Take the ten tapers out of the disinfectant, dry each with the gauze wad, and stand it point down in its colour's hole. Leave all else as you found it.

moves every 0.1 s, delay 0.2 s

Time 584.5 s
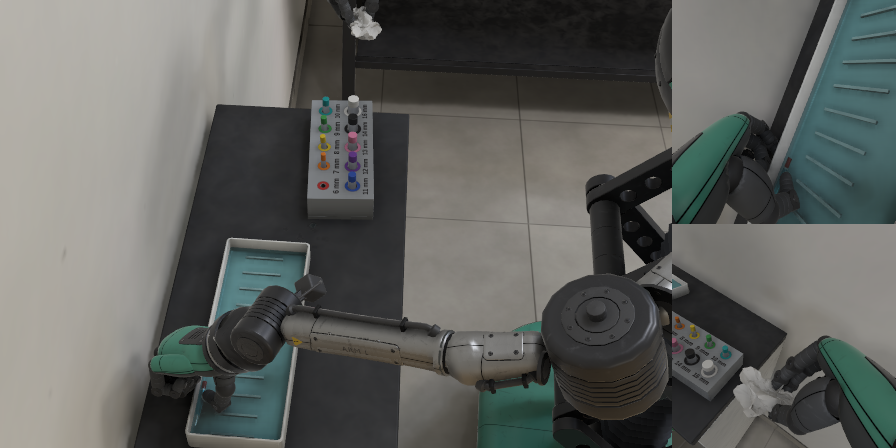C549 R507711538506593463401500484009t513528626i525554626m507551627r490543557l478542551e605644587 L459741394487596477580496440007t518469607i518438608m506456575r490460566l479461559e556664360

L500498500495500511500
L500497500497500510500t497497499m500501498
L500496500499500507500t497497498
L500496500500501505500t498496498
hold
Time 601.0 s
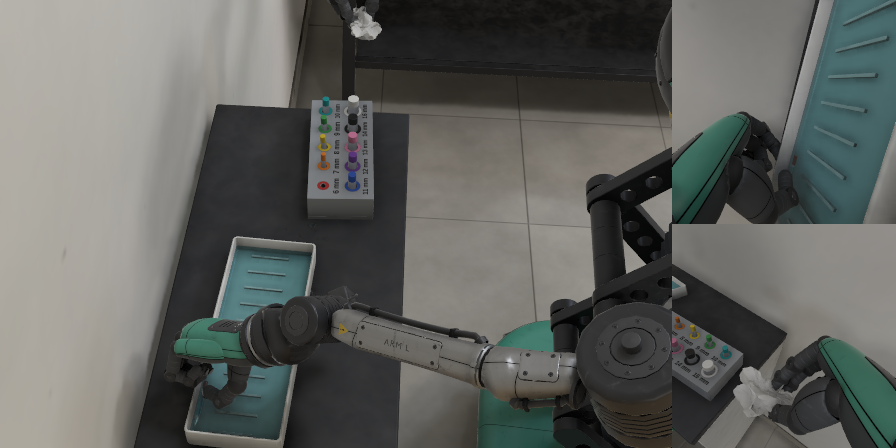C549 R507711538506593463401500484009t513528626i525554626m507551627r490543557l478542551e605644587 L459738394463587468578510438002t517466606i518441608m506457571r490460564l478461558e563666354

L501497500
L500497500501500501500
L500498500
L500498500500500501500
hold
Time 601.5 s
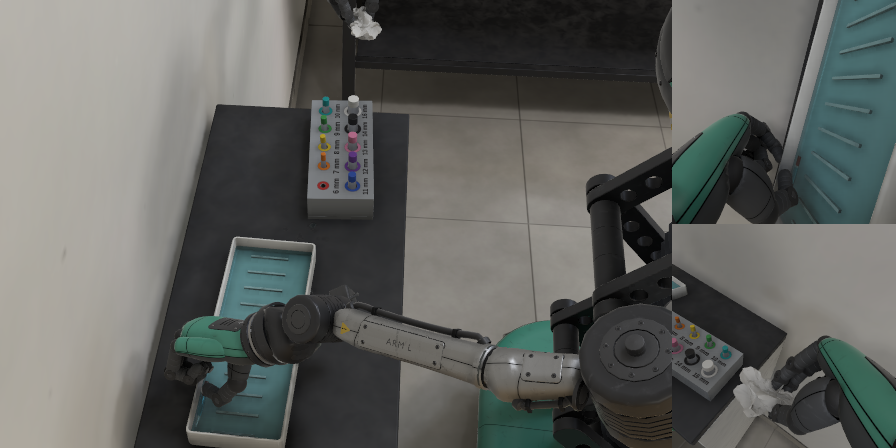C549 R507711538506593463401500484009t513528626i525554626m507551627r490543557l478542551e605644587 L459737394462587469578512438001t517465606i518442608m506457571r490460564l478461558e564666353

L500499500500500501500
hold
hold
hold
Lt500496500i500505500m500500503r500500503l500500502
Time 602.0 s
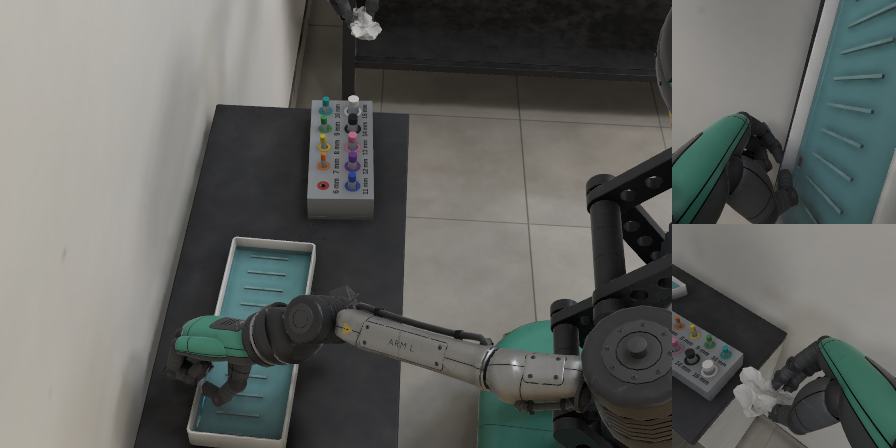C549 R507711538506593463401500484009t513528626i525554626m507551627r490543557l478542551e605644587 L459737394461587469577513438001t517465606i518442608m506457571r490460564l478461558e564666353

hold
Lt500499500i500502500
Lt500500499i500500499r499500500
L500499500t500500499i500500499m500500499r500500499
L500497500l500500499
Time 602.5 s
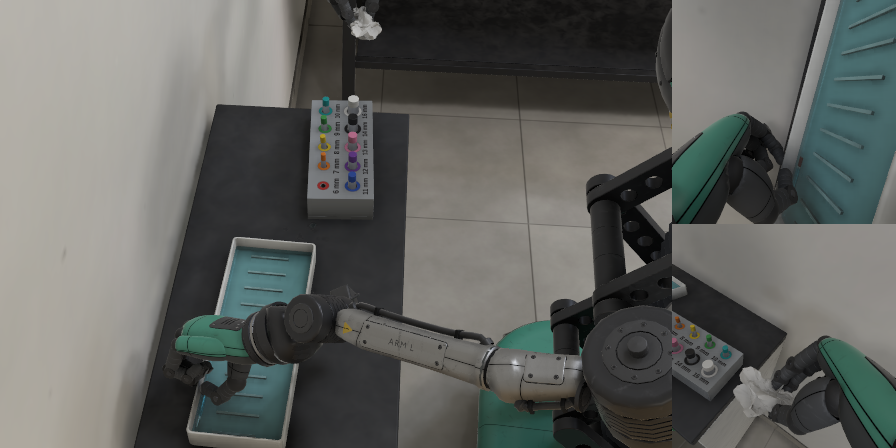C549 R507711538506593463401500484009t513528626i525554626m507551627r490543557l478542551e605644587 L459736394461587469578513438000t517464607i518444609m506457574r490460566l478461560e564666353

L500495500t500501500i500499500
L501495500t500502500i500498500
L501495501503501495500t500503501i500497500
L500495501507502489500t500508502i499491500m500500501
L498495501510502484500t499509500i498490500r500500501l501500501
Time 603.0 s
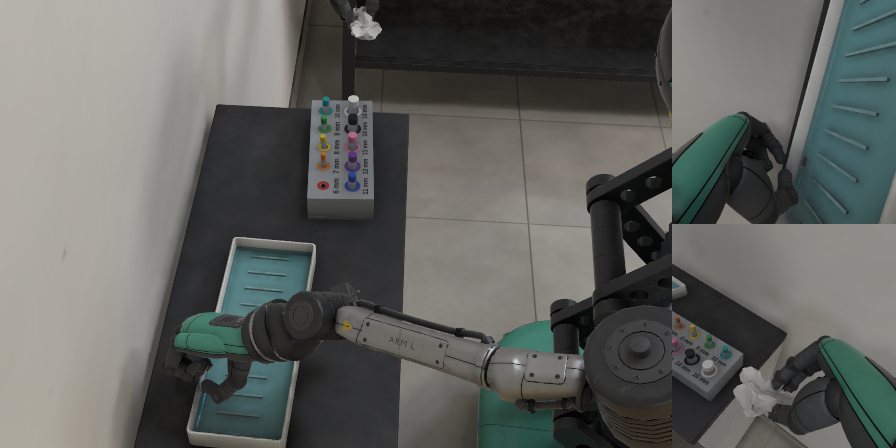C549 R507711538506593463401500484009t513528626i525554626m507551627r490543557l478542551e605644587 L459735394461587469578512438001t517466606i518442608m506457573r490460565l478461559e564665353

L498498501512502481500t500506500e487497511
L498499503513502479500
L500501503513503480500t500501500i500499499e487511518
L500500503512503482500
L501501502508502488500
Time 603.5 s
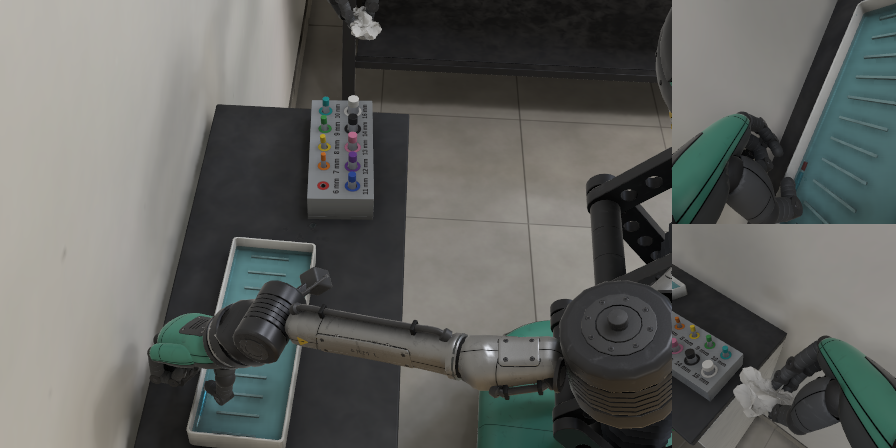C549 R507711538506593463401500484009t513528626i525554626m507551627r490543557l478542551e605643587 L459734395490599487577499437015t517474607i517432608m506457574r490460566l479461560e559662357

hold
L500499501501500499500
hold
L500500500
hold
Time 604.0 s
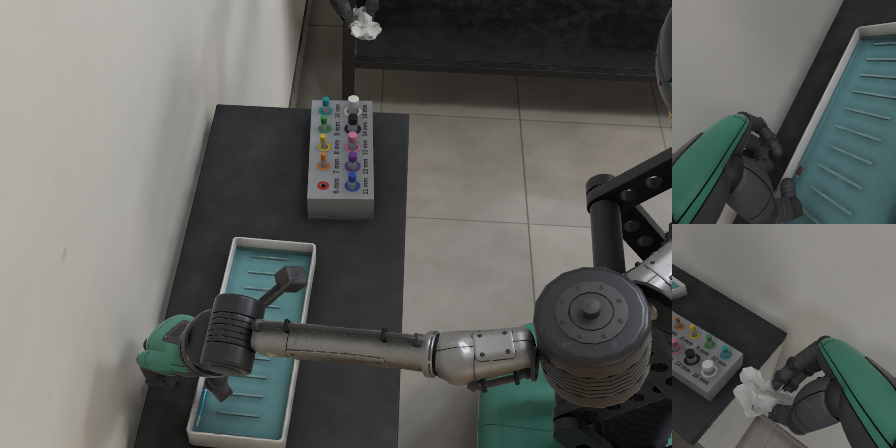C549 R507711538506593463401500484009t513528626i525554626m507551627r490543557l478542551e605644587 L460734396504600497575495434015t517475607i517432607m506457574r490460566l479461560e554665363

L500503499
L500506499
L500510499
L500512499
L500512499499499500500
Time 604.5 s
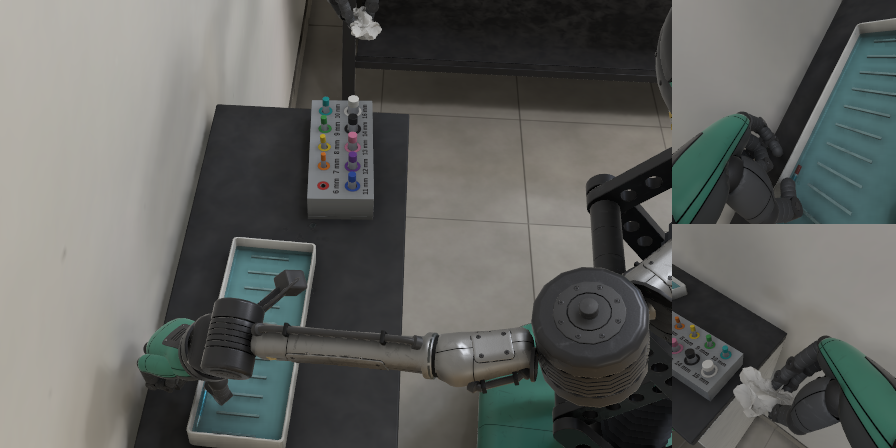C549 R507711538506593463401500484009t513528626i525554626m507551627r490543557l478542551e605644587 L460736396504600497575495435015t517475607i517432607m506457574r490460566l479461560e554666363

L500510499
L500507500
L500504500
L500502500
L501502500
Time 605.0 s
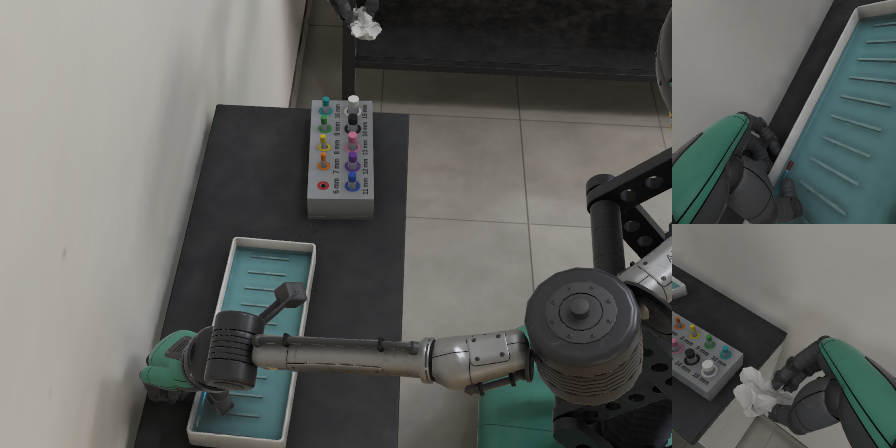C549 R507711538506593463401500484009t513528626i525554626m507551627r490543557l478542551e605644587 L460741396504600496576494435015t517475607i517432607m506457574r490460566l479461560e554668365

hold
hold
Lt500498500i500501500
Lt501495500i501505500
hold
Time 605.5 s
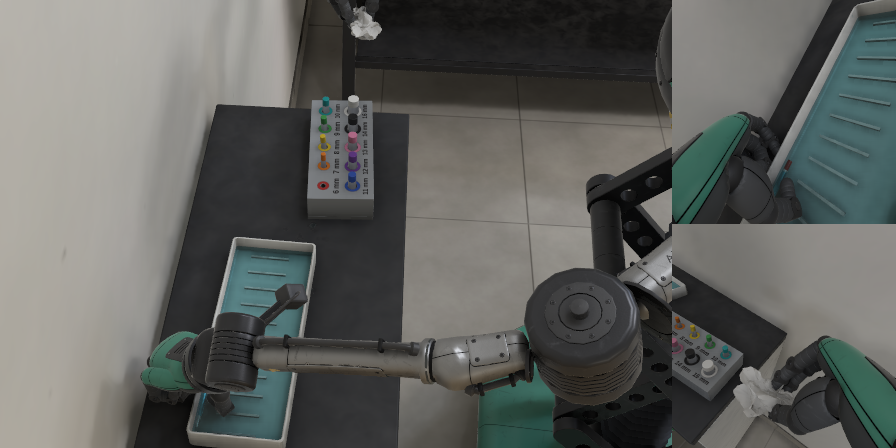C549 R507711538506593463401500484009t513528626i525554626m507551627r490543557l478542551e605644587 L460742396504600496576494435015t517475606i517432607m506457574r490460566l479461560e554669365

Li501505500
hold
Lt500498500
Lt499500500
Lt500500499i500503499m500500499r500500499l500500499
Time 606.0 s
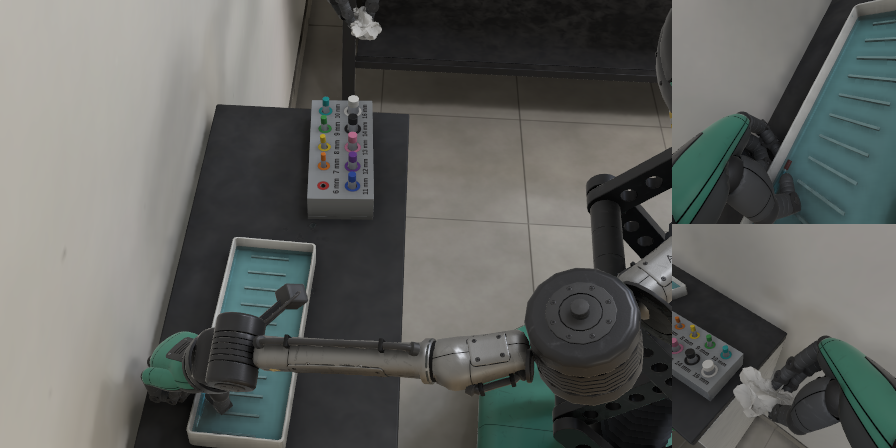C549 R507711538506593463401500484009t513528626i525554626m507551627r490543557l478542551e605644587 L460742395504600496576494435008t518470606i518438607m506457574r490460566l479461560e554669365

Lt500497498i500505498m500500497r500500497l500500497
L499500499m500500497
Lt500499501i500498501m500499502r500500501l500500501
L499499499i499496502m500500503l500500502
Lm500500503
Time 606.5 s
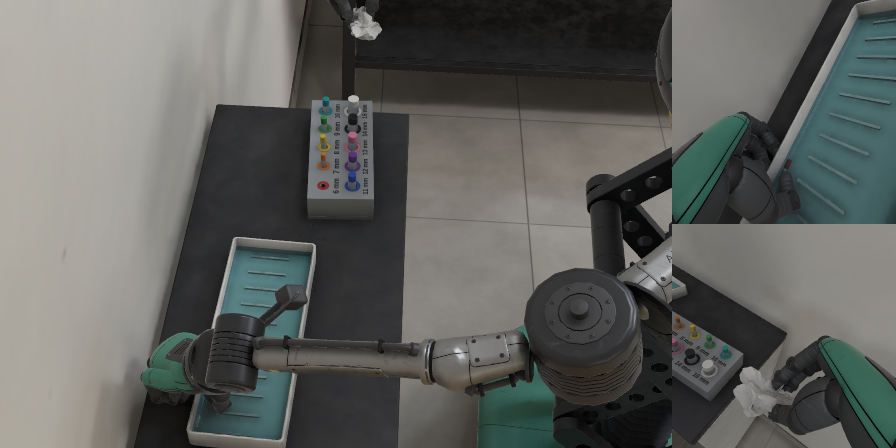C549 R507711538506593463401500484009t513528626i525554626m507551627r490543557l478542551e605644587 L460742395504600496576494435004t518468605i519442606m506457571r491460564l479461557e554669365

L500500498
Lt499499500
hold
L500500499
hold
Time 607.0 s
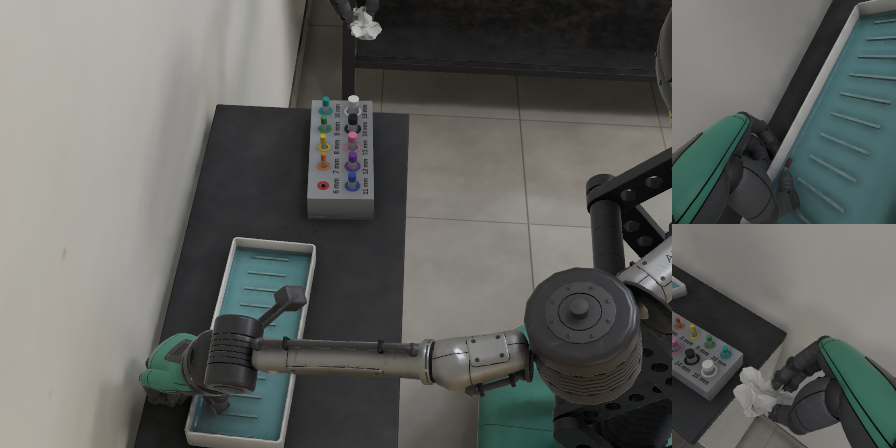C549 R507711538506593463401500484009t513528626i525554626m507551627r490543557l478542551e605644587 L460742395504600496576494435006t518468606i518438608m507457574r491460566l479461559e554669365

hold
Lm499500500
Li501505500
Lt500501500
Li500505500
